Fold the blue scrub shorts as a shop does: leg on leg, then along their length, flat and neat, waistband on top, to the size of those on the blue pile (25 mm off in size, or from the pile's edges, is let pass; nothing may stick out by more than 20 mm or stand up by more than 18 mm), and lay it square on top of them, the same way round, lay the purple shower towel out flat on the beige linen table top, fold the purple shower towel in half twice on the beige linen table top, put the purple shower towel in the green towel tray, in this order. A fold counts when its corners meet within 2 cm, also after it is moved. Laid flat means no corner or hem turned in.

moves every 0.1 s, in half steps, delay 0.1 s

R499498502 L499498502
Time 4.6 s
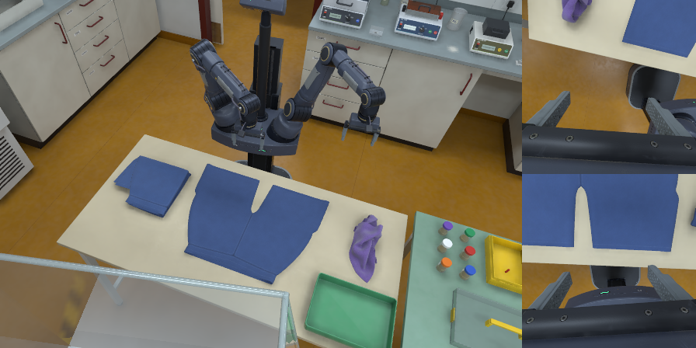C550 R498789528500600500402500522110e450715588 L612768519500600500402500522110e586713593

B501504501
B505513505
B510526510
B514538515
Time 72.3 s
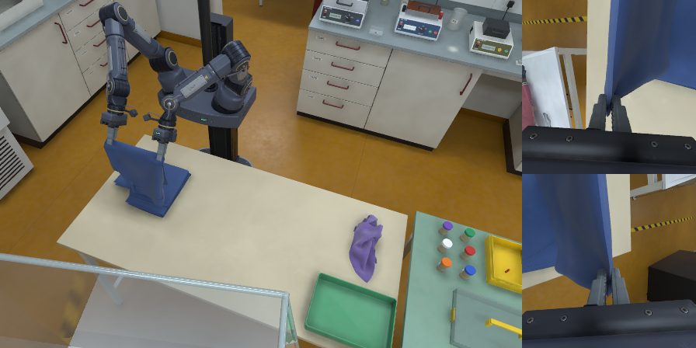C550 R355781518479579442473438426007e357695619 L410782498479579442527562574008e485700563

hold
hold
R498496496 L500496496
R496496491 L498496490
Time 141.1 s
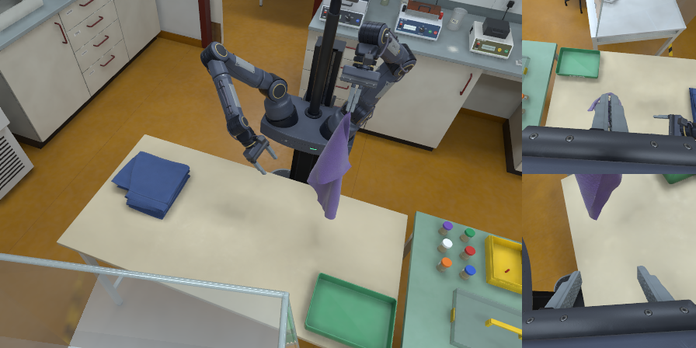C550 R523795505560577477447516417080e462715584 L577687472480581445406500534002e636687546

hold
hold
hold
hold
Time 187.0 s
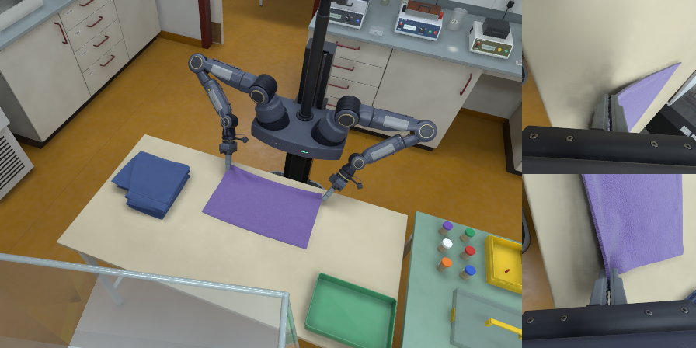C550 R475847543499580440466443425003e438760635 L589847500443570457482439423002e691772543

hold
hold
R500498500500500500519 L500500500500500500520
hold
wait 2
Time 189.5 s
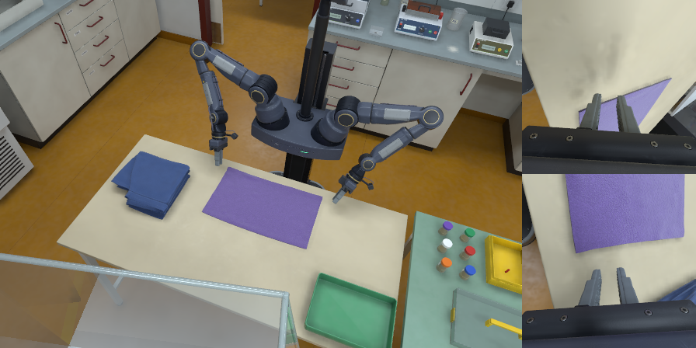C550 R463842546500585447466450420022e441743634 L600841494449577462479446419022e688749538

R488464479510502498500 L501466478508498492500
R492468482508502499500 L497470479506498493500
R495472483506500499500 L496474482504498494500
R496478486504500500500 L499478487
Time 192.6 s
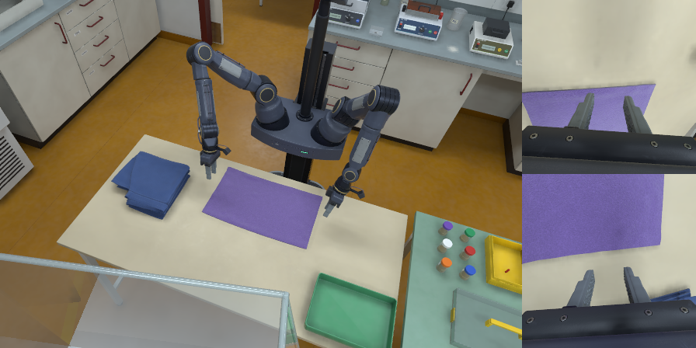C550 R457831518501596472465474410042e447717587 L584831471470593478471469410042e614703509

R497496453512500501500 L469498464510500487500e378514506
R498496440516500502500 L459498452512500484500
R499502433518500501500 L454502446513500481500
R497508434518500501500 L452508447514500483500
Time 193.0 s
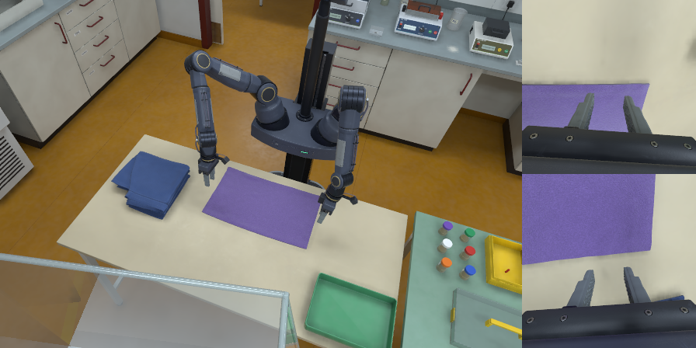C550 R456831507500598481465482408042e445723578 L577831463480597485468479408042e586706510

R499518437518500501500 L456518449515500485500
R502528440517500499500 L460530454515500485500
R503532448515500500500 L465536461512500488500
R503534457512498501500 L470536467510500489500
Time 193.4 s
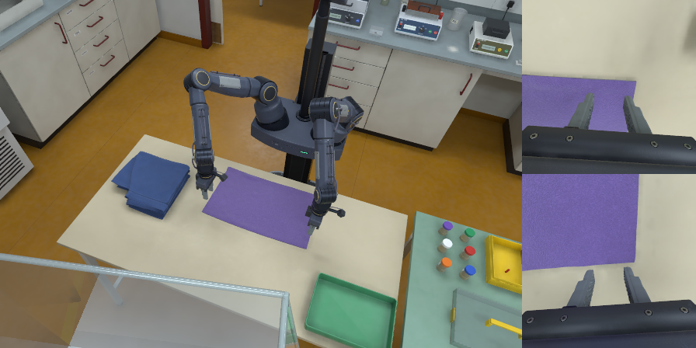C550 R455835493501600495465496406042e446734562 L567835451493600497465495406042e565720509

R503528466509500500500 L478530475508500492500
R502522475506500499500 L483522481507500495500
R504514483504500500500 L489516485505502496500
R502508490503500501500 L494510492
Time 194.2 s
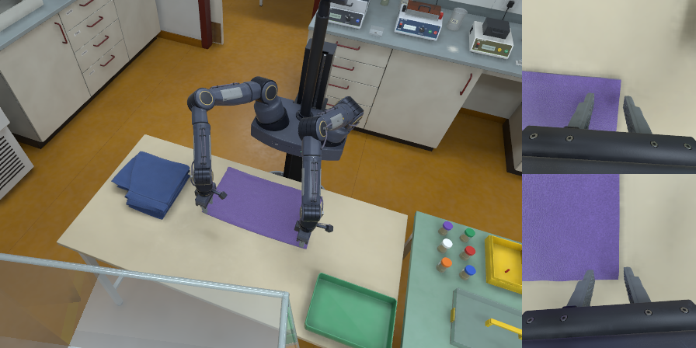C550 R455843483502600505465505406042e450745549 L560843444502600505465505407042e559736503

hold
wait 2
L503498501
R503496501 L504498500
hold
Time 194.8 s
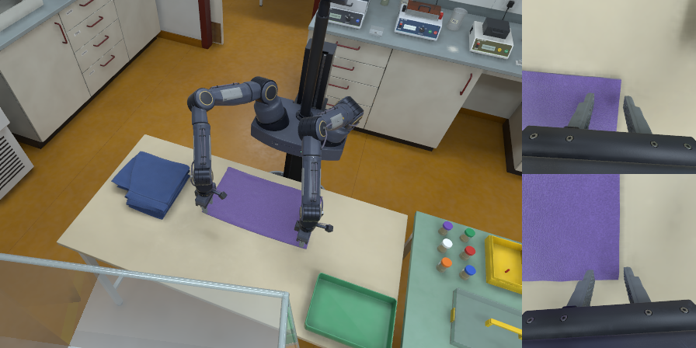C550 R455843483502600505465505406042e450745549 L560843444502600505465505407042e559736503

hold
hold
R501502502 L501502502
R499506503 L501506502
R499514503 L503514501
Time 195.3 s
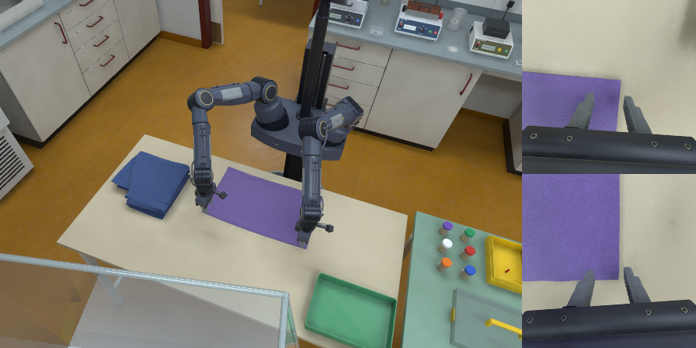C550 R456843483502600504466505406042e450745549 L560843444502600505465505407042e559736503

R499520503 L503520501
R497524503e496524495 L502522499
R497522503e495524498 L503522501
R499516503 L503516501
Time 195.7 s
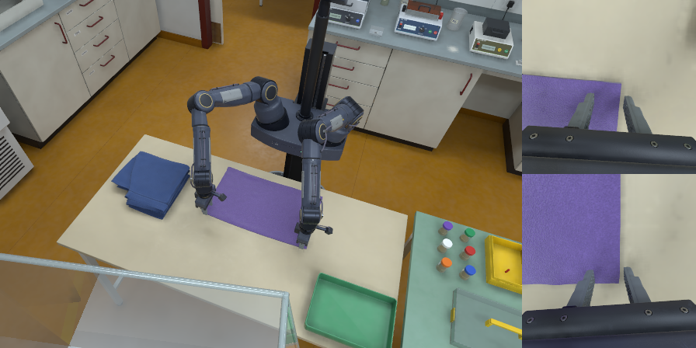C550 R455847484502600505466505406042e449748548 L560847443502600505465505407042e559739502

R501508502 L503508501
R501502502
L501500502
hold
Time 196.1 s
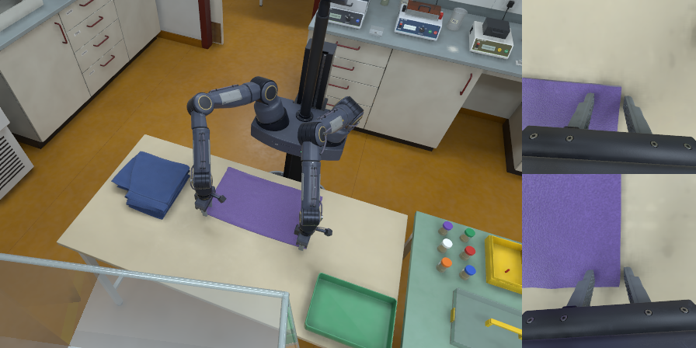C550 R454850484502600505465505406042e449750548 L560850443502600505465505407042e559741501

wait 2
R501500502 L503502501
R501504502 L503504501
R501506502 L503504501
R503504501 L501504502
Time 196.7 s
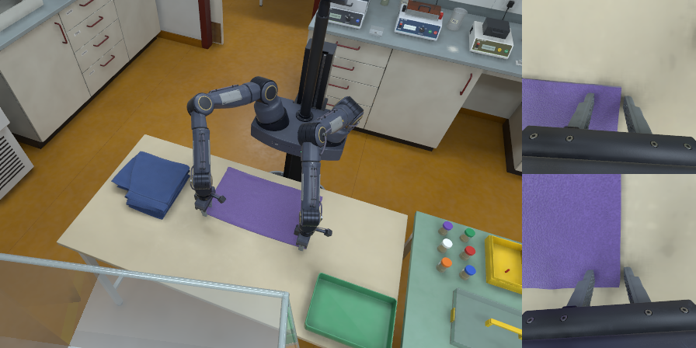C550 R454851484502600505465505406042e449751548 L560851443502600505465505407042e559742501

R503504503 L501506502
R503504503500500500496 L501506502500498500496
R503504501 L502506504
hold
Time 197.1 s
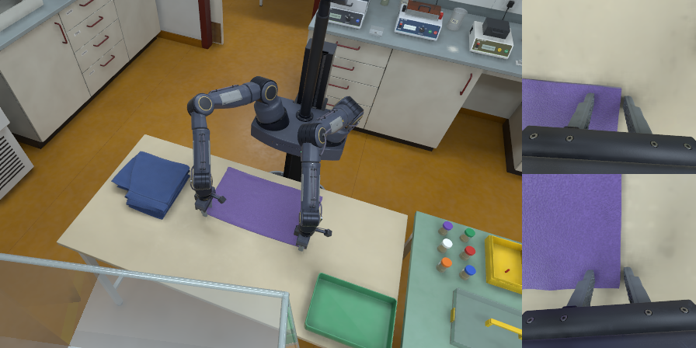C550 R454851484502600505465505406041e449751548 L560852443502600505466505406042e559742501

R503504501500500500497 L503504501498500501497
L503504501498500501490
hold
L500504500500500500509
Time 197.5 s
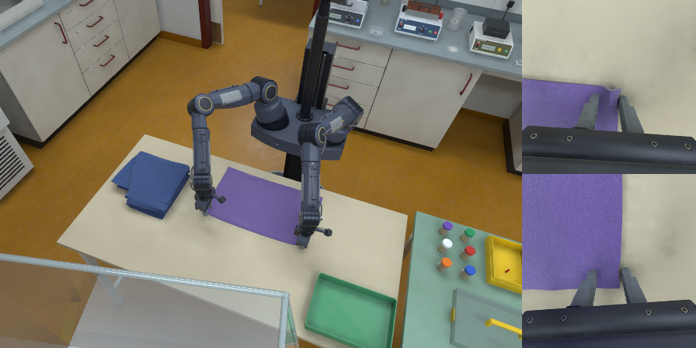C550 R454851484502600505465506406035e449751547 L560851444502600505466505406029e559742501

hold
hold
R503504501498500501503
hold
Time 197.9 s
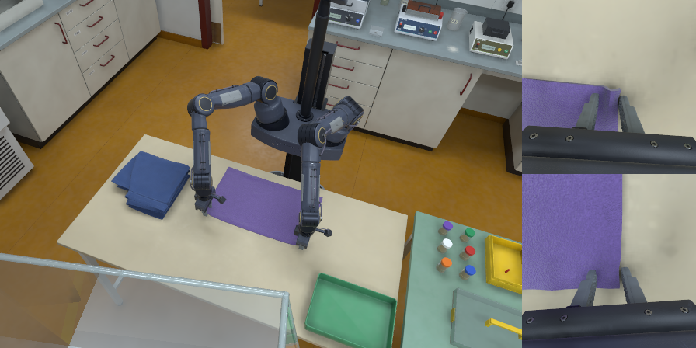C550 R454851484502600505465506406035e449751547 L560851443502600505466506406036e559742501

hold
R503502501498500501497 L503504503498500501496
hold
R502504504500500500490 L502504505500500500490
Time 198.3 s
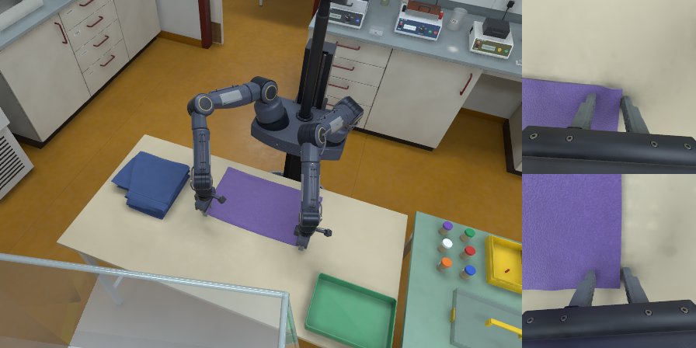C550 R454851484502600505465505406038e449751548 L560851443502600505466505406038e559742501

R502504505
R503504503500500500496 L503506503498502501497
L502504505
R503504503498500501495 L502504505500500500495
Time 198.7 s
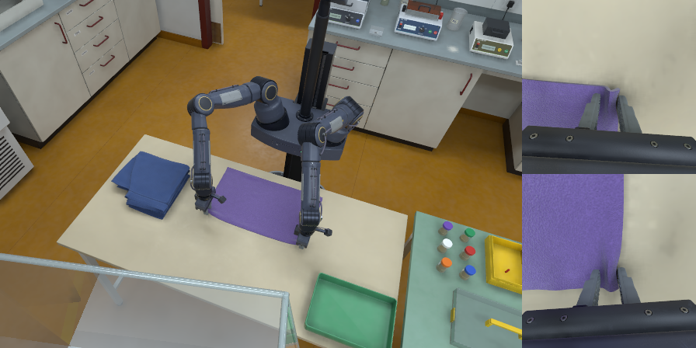C550 R455851484502600506465506406025e449751548 L560851444502600505465505406025e559742501

R502504505
R502504505500500500496 L503504503500500500496
L504504505
R502506504498500501492 L504506505498500501492
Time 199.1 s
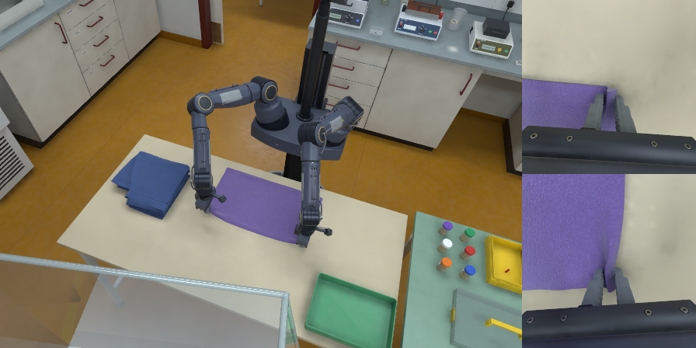C550 R455851485502600505465506406016e449751548 L560851444502600505465505406016e559742501

R502504505498500501492 L504504505500500500492
R502504505 L502504504
R503504507 L503504507
R505504511 L505504511
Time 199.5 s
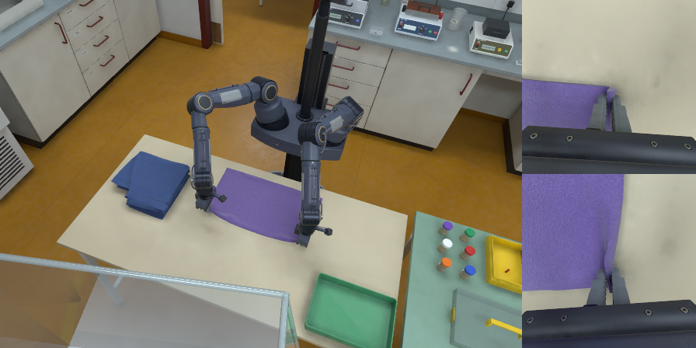C550 R455851485502600505465505406008e448750548 L561851445502600505465505406008e559741501

hold
hold
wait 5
R502502505
R502500505 L502500505
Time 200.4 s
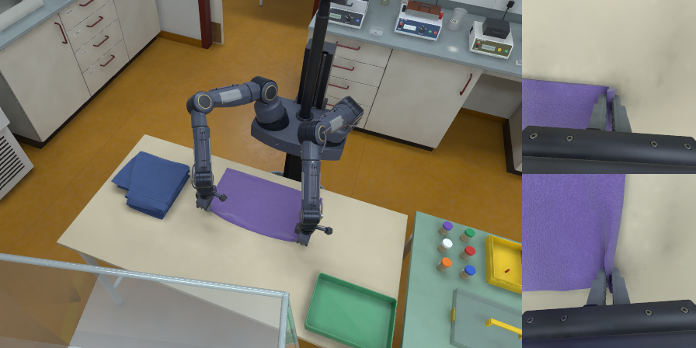C550 R455851486502600504465505406008e448749549 L561851446502600505465505406008e559740502

R502496505 L503496507498500501500
R503490507 L505492507
R504484509498500501500 L505484507498500501500
R504480509 L505480507496500502500
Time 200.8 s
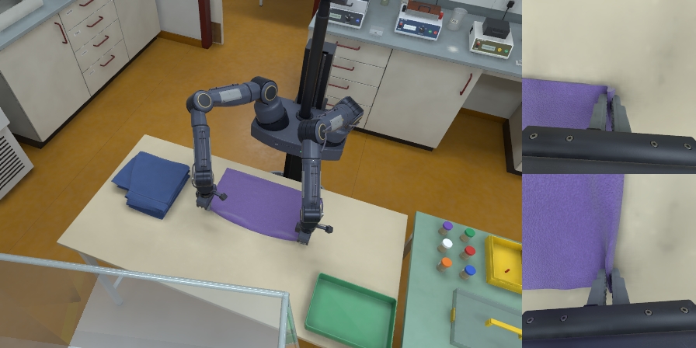C550 R456850487502600504465505406007e448748550 L561850447502600504465504406007e559739502

R504474509496502502495 L504476509
R505472511 L505472511496500502500
R506470513496500502500 L508470514496500502500
R507468516496500502500 L507470516496500502500
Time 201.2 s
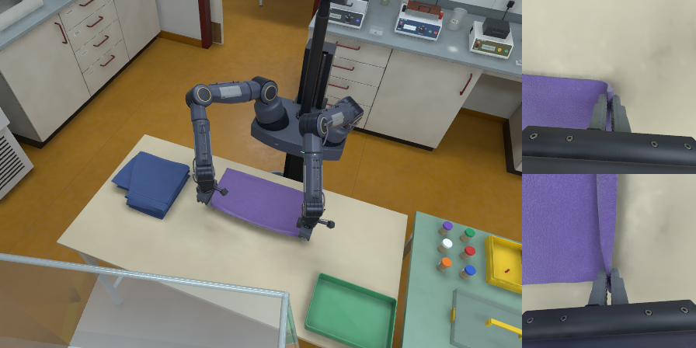C550 R456845489501600502465502407004e448743553 L562845449500600501465501406007e560733505

R509466520494500501500 L509466520495500502500
R510466524492500501500 L510466524493500503500
R510464528492500501500 L512464527493500505500
R512464532491500500500 L512466532493500505500
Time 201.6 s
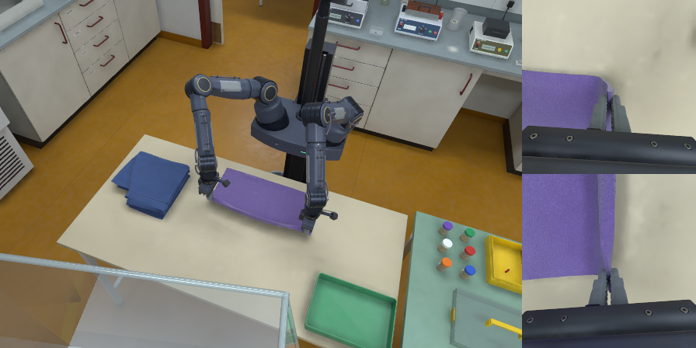C550 R458837494499600497465497406004e447735558 L564838453498600497465496406007e561724509

R515466533491500500500 L513468536493500505500
R513470536491500500500 L514472537492498506500
R516476537489500500500e500470539 L515478535492498506500
R516482537487500501500e500470539 L514482537492500506500
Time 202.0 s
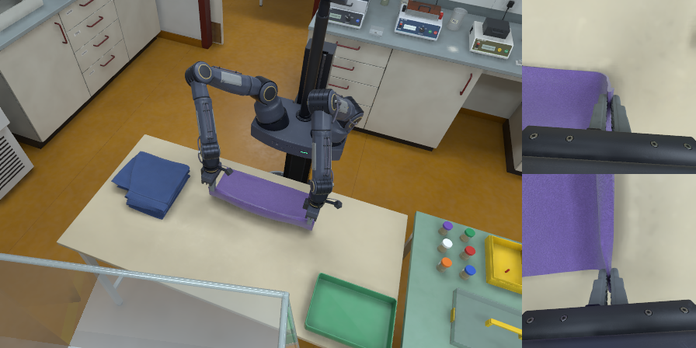C550 R461831501500600490465491407004e447726567 L566831460494599491466490406007e566713515

R514484537487500501500e505468537 L515484539490500507500
R513486540487502501500e509468535 L518486540490500507500
R516490541487502501500e511470535 L516490541491500508500
R516492541487500501500e512470532 L516492541491498508500
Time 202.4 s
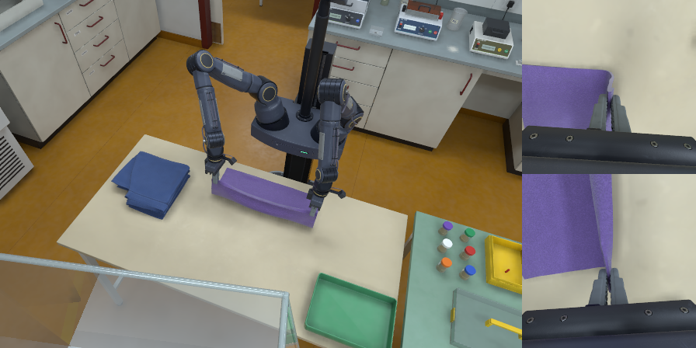C550 R464828509499598481464482409004e449719576 L570828469489598484467481408007e574704519

R515496539486500502500e514472527 L517498538491498508500
R514502537486502502500e514474522 L515504539489500509500
R513508536486502502500e513482514 L514510537488500507500
R513512536486502502500 L516514537488498507500
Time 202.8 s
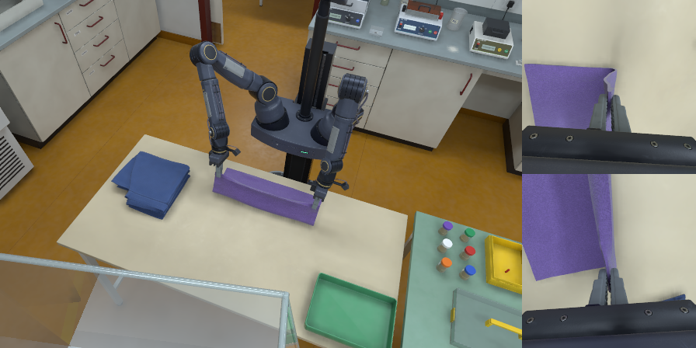C550 R467828518497596471464472411004e452712582 L573828477482595476469471409007e591699517

R514514537485502500500 L515516535488498507500
R516518537485500500500 L515516533487498510500
R515520533485500500500 L512518532487498510500
R509518526484502503500 L508518529489498509500
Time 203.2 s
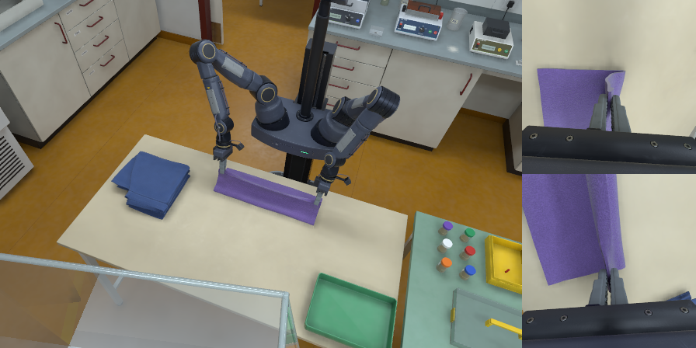C550 R470832526497592461463462415004e450713586 L576832485477591467472461412007e617705507

R506516524484502503500 L507518525489500509500
R507516521486502502500 L508518523491500508500
R508518518487502501500 L509520520492498506500
R507516516490502502500 L507518516492498506500
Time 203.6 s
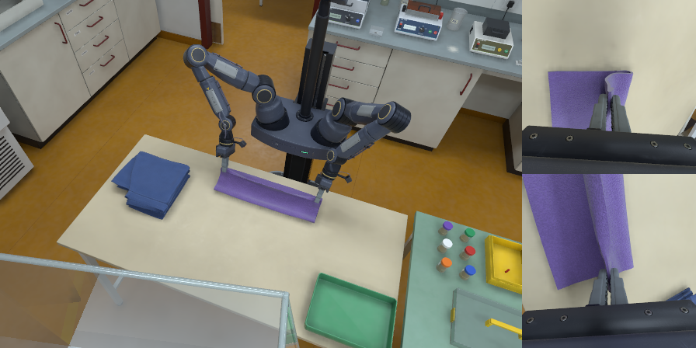C550 R472836531495587451463453420004e440726598 L578836490472587460476453415007e629716500

R504514514492500501500e478554538 L505514515493498505500
R506512513492500501500e481554541 L506514513493498505500
R504510509494502501500e484548538 L505512511495500504500
R503508507496502500500e490538531 L504508509497500503500
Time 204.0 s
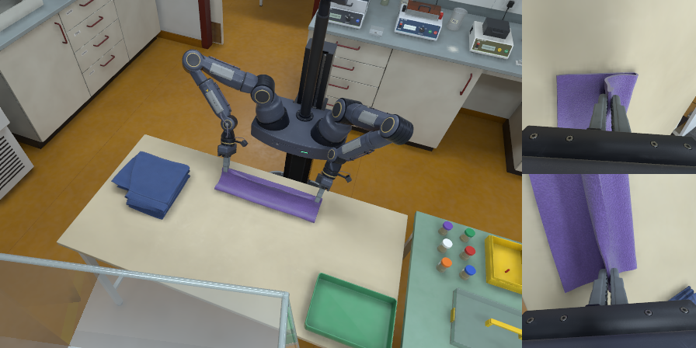C550 R473839533494584446462448423004e435738607 L578840493469584455479448417007e634726494

R502506505496500502500e492532526 L502504505
R502502504e495524519 L502504504498500501500
R502500504e498510510
Re498502505
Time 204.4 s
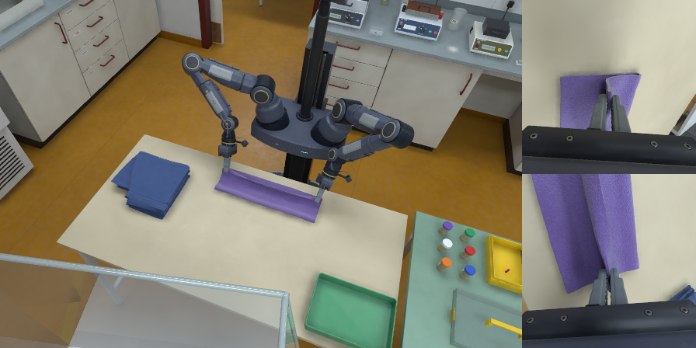C550 R473840534493583445462447424004e434745612 L579841494468583454479446418007e635729493

hold
hold
hold
R501500502499500498500e500508509 L502500504
R502502504e498516516 L502502505
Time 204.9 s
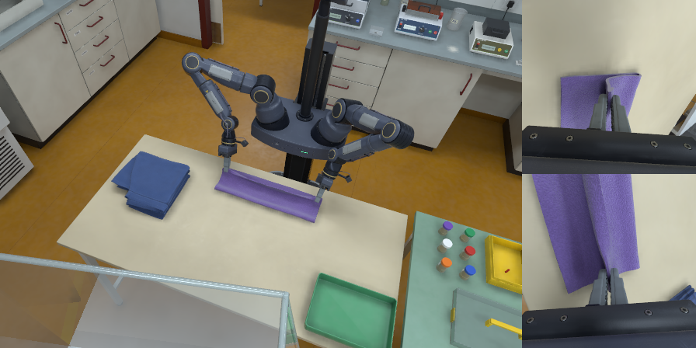C550 R473840534493583445462447424004e434745612 L579841494468583454479446418007e635730493

R502504505497500497500e500522524 L503504507501500502500
R503506507497500497500e501530528 L504506509502500504500
R503510512496500495500e503530536 L505510511501500506500
R506512513495500493500e504534540 L506512513501500506500
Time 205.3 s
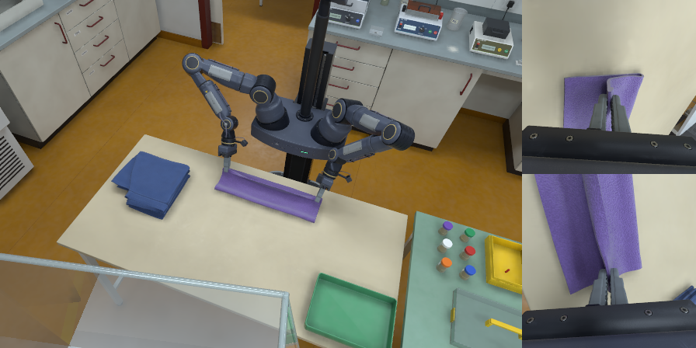C550 R473842535495583444461447425004e434749617 L579842495467583454480447418007e637732492

R506512513495500493500e506534543 L506512513502500505500
R504512514496500495500e508534542 L506512513503500507500
R503512512496502495500e507530536 L505510511
R502508510497502497500e508524527 L505508511500500504495
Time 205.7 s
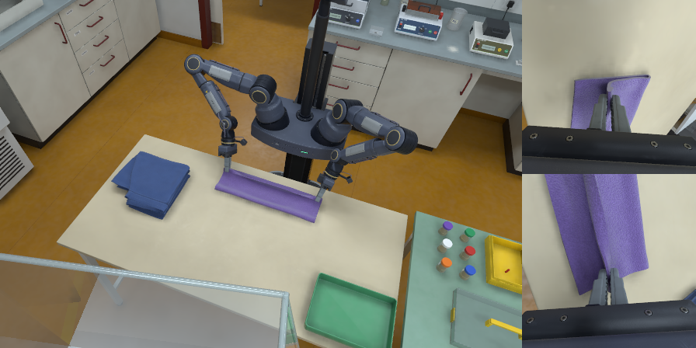C550 R474845538499581441459446426004e435756626 L580845497463582456483447417006e642737492

R501506508497500497500e509518525 L503506507
Re507514521 L504504505501500502500
R501500502
hold
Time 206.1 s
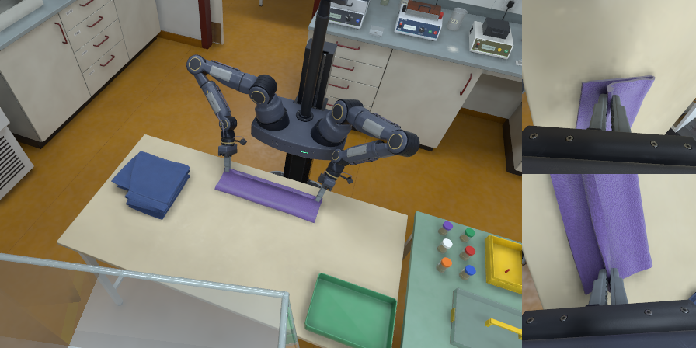C550 R475846539501580440457446428004e437760631 L581846499461581456484447417005e645741492

hold
hold
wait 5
R502498504500500500520e503506507 L501498502500500500520
R502496504e504508514 L503496501
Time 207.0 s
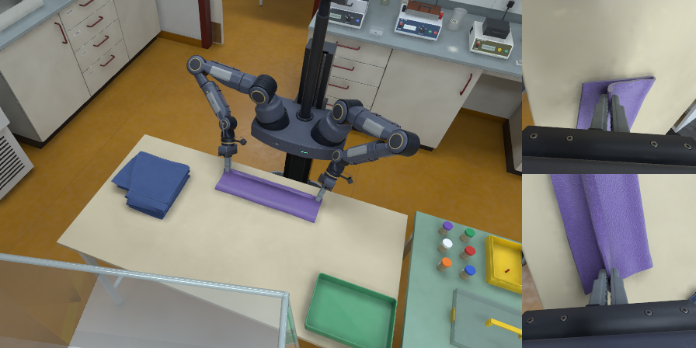C550 R475846539501580440457446428004e437761631 L581846499461581456484447417004e645740492

R502496504e505510515
R500496504e507512516 L503496501
R502496505e505508517
R502494504e505506515 L501496502
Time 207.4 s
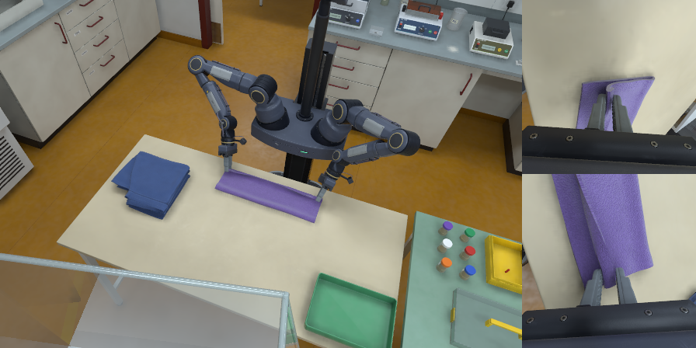C550 R475846540501580440457446427024e438763634 L581846499461581457483448417017e645740493

R497496503e506504513 L504496500
R492496506e507498512 L510496498
R482494508e510488517 L518494496
R474492509e512478521 L525492493
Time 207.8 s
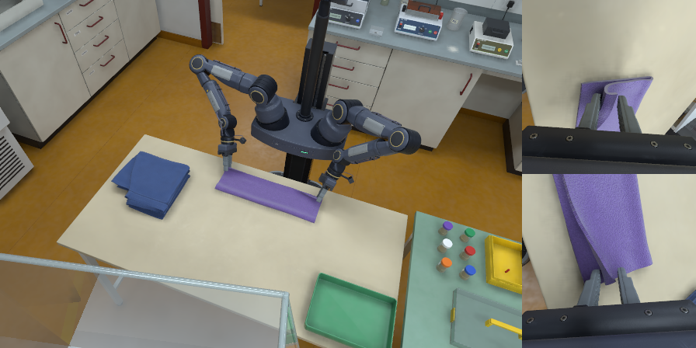C550 R474845540501580440457446427024e439763637 L582845498461581457483448417024e646738494

R467488510e511462515 L532488488
R465482509502500499500 L535484485
R468480507507502495500 L534482483504500500500
R476480504514506492500 L531480480510502498500
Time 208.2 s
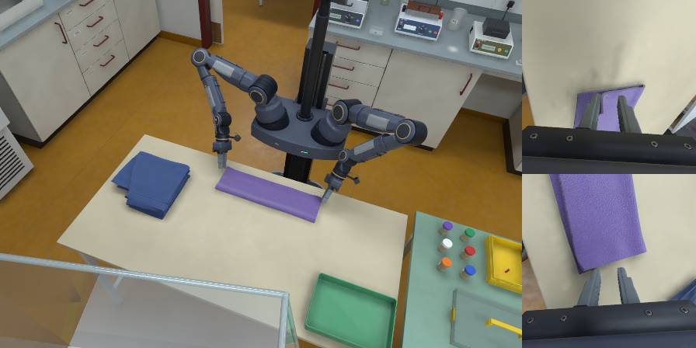C550 R467843542501580440457447427024e441754639 L588843496461581456483447417024e651732500

R478478499517506490500 L526476480514504496500
R479476496517506490500 L522474481514504496500
R484478494514504492500 L517478488509502496500
R493482494510504493500 L509484492505502498500
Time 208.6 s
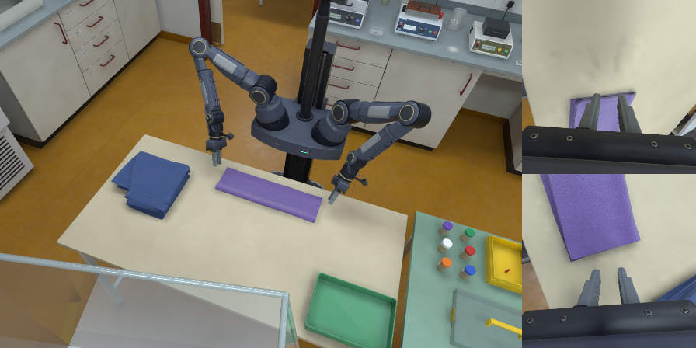C550 R461838542505587450450459424024e442731624 L594838491462586465481456413024e651718510

R497488497508502494500e523440433 L508486492505502498500
R493486494507502495500e524450441 L508486492505502498500
R487482490505506498500e516474476 L508484492506502499500
R493482490507506497500e502500510 L505484491506502499500
